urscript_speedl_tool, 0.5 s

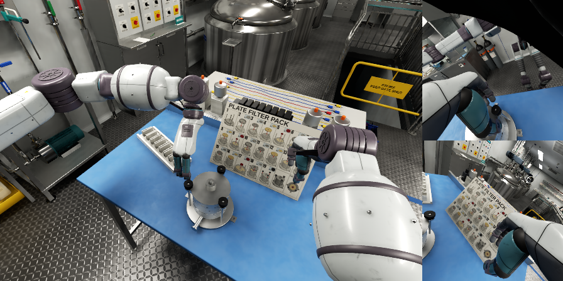R 283 522 430, 1 100 0, 14 0 99, 47, tips 22 24 153, 30 91 154, 6 92 155. L -74 554 468, 0 100 1, 8 -1 100, 46, tips 22 -25 153, 30 -91 155, 6 -91 154. Base. Camera 773, 2 68 73, 100 -2 0

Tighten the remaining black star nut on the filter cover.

speedl(in_tool([0.000, 0.000, 0.000, 0.00, 0.00, 0.00]), a=5) # right
rq_move(155) # right
set_thumb([0.000, 0.000, 0.000]) # right
set_index([0.000, 0.000, 0.000]) # right
set_middle([0.000, 0.000, 0.000]) # right
speedl(in_tool([0.024, 0.064, -0.024, 0.00, 0.00, -0.83]), a=5) # left
rq_move(157) # left
set_thumb([0.000, 0.000, 0.000]) # left
set_index([0.000, 0.000, 0.000]) # left
set_middle([0.000, 0.000, 0.000]) # left
set_base([0.000, 0.000, 0.000])
